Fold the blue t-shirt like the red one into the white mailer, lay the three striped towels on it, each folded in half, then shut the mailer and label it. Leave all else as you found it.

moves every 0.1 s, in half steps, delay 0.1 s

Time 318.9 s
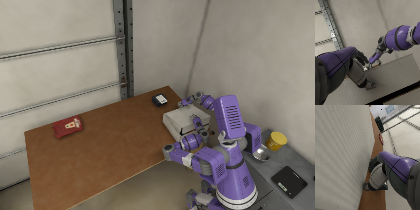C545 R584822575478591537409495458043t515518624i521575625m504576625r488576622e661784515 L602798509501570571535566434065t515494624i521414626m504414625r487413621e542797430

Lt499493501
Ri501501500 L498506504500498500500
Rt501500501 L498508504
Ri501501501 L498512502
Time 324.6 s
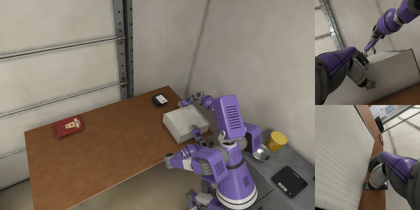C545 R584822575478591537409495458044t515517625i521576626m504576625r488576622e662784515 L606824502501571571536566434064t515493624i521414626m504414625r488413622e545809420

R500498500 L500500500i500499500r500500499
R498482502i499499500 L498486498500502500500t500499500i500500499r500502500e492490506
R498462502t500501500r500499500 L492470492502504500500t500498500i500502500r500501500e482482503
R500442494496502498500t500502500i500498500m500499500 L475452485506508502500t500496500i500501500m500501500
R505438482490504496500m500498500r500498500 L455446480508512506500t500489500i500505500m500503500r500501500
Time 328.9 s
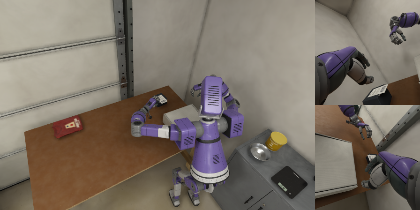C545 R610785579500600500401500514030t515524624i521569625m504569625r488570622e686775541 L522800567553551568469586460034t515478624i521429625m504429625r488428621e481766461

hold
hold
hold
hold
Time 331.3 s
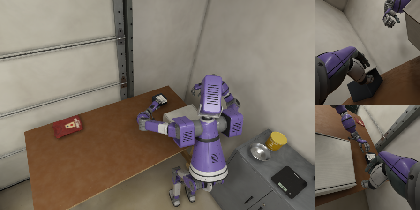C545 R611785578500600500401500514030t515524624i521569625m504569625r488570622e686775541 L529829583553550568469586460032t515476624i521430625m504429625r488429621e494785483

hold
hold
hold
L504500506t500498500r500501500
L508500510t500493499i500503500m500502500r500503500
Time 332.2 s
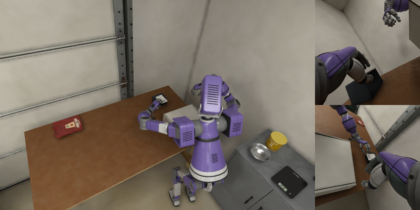C545 R611785578500600500401500514030t515524624i521569625m504569625r488570622e686775541 L532828587553550569469587461027t515473624i521431625m504431626r488433621e497786487

L517498521t500496499i500503499m500502499
L511498514t500498500i500504500m500504500
L506500508t500497499i500501500m500501500
Lt500493499i500503500m500502500
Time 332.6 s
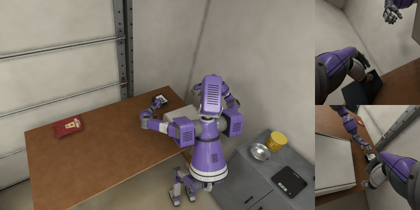C545 R611785578500600500401500514030t515524624i521569625m504569625r488570622e686775541 L535828591553550569470586460021t515470624i521435625m504434625r488435621e499786489

L500500500t500502500i500499500m500499500
Lt500499500i500502500m500502500r500504500
Lt500503501i500500501r500502500
Lt500499501i500503500m500504500r500504500
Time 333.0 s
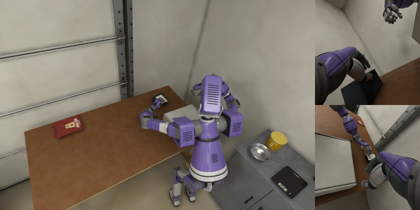C545 R611785578500600500401500514030t515524624i521569625m504569625r488570622e686775541 L535828591553550569470586460018t515468623i521435625m504435625r488437621e499786489

Lt500498501i500504500m500504500r500505500
Li500505500m500504500
Lt500496500i500504500m500504500r500505500
Lt500495500i500505500m500504500r500505500
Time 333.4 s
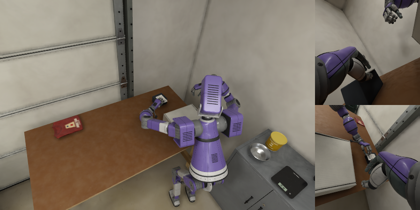C545 R611785578500600500401500514030t515524624i521569625m504569625r488570622e686775541 L535828591553550569470586460012t515467624i521440625m504439625r488442621e499786489

Li500505500m500504500r500505500
Lt500496500i500505500m500504500r500505500
Lt500495500i500505500m500505500
Lt500497500m500505500r500501500
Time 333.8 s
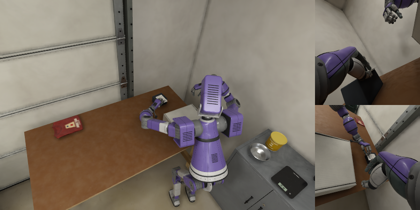C545 R611785578500600500401500514030t515524624i521569625m504569625r488570622e686775541 L535828591553550569470586460003t515462625i521445626m504444625r488447622e499786489

Lt500500499i500500499m500502500
Lt500494498i500504498m500501499r500502499
Lt501488495i500506497m500502498r500503499
Lt501484494i499509497m500503498
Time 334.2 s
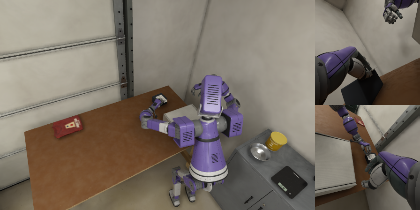C545 R611785578500600500401500514030t515524624i521569625m504569625r488570622e686775541 L535828591553550569469587460001t515461624i521446625m504446625r487447622e499786489

Lt501486495r501503499
Lt501488496r501504498
hold
Li500508497m501504498
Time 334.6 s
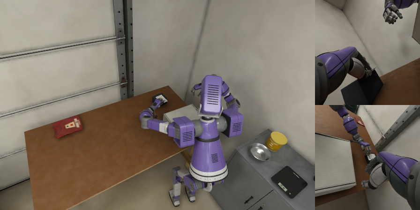C545 R611785578500600500401500514030t515524624i521569625m504569625r488570622e686775541 L535828591553550569470587460000t515459624i520447625m504446625r488447622e499786489

hold
L500500500
L500498500498502498500
L500494498
L502490498
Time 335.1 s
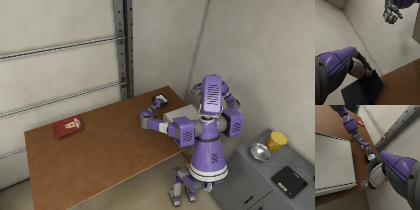C545 R611785578500600500401500514030t515524624i521569625m504569625r488570622e686775541 L535827591554550568470587460000t515459624i521447625m505446625r488448622e498786489

L502486494
L504482492
L504476490
L504474492
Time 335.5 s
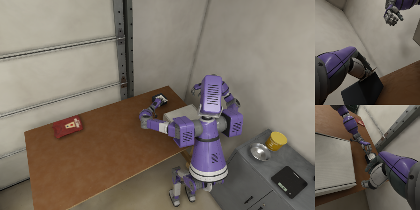C545 R611785578500600500401500514030t515524624i521569625m504569625r488570622e686775541 L536824590554550568470587460000t515458624i521447625m505447624r488449621e496784487

L504472492
L506468488
L509462486e479474481
L509458482e479472479
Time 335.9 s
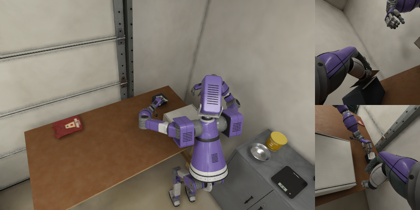C545 R611785578500600500401500514030t515524624i521569625m504569625r488570622e686775541 L537818588553550568470586460000t515458624i521447625m505447624r488449621e492780483

L511454480t503489496i499509497m500501500r500501500
L513450479
L513458479
L511464482
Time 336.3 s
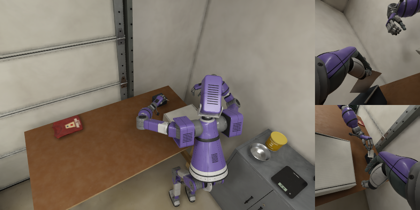C545 R611785578500600500401500514030t515524624i521569625m504569625r488570622e686775541 L539809583553550568470586460000t515459624i521447626m505447624r488449621e488775478

L506478490
hold
hold
hold
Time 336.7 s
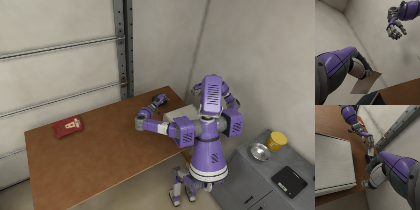C545 R611785578500600500401500514030t515524624i521569625m504569625r488570622e686775541 L540805582554550568470587460000t515459624i521447626m505447624r488449621e487774476

L506492494502502500500
L514484489502504500500
L523474483500506502500
L527466477500508502500
